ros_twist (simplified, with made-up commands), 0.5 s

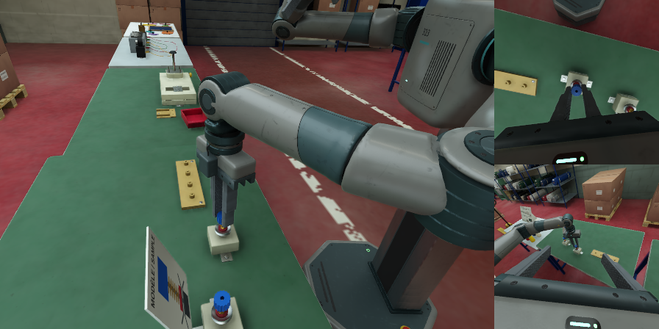R 467 -23 466, 47 71 -53, 66 -68 -33, 128. L 651 318 86, 0 0 -100, -59 80 0, 25. Camera 631 749 496, -5 -84 -54, -100 1 6

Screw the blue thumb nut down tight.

right_twist: {linear: {x: 0.000, y: 0.000, z: 0.000}, angular: {x: 0.00, y: 0.00, z: 0.00}}
right_gripper: {position: 0.128}
left_twist: {linear: {x: 0.001, y: 0.000, z: 0.000}, angular: {x: -0.01, y: 0.01, z: -1.62}}
left_gripper: {position: 0.020}
